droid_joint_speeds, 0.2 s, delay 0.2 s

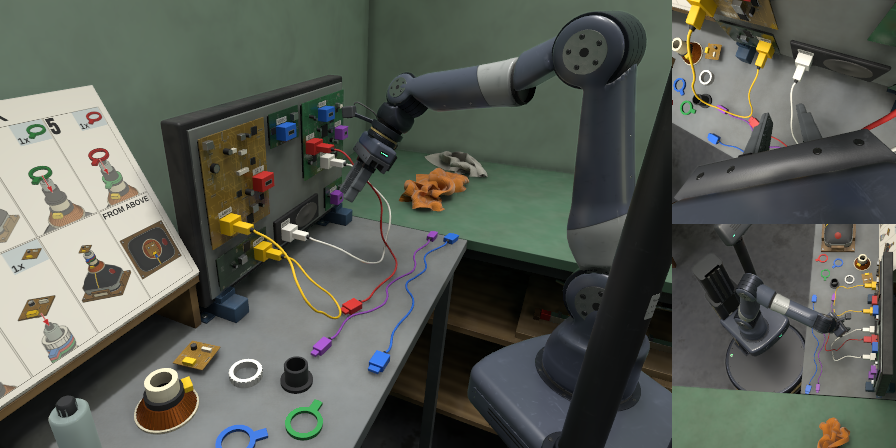R joints -22 21 82 32 64 -67, 469 276 199, 7 53 -84, 98 -20 -4, 37. Torso joints 441. Camera -342 629 552, 84 -34 -44, -37 -93 0

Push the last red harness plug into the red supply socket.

[-0.03, 0.12, 0.53, 0.45, -0.20, -1.10, 0.64, 0.000]
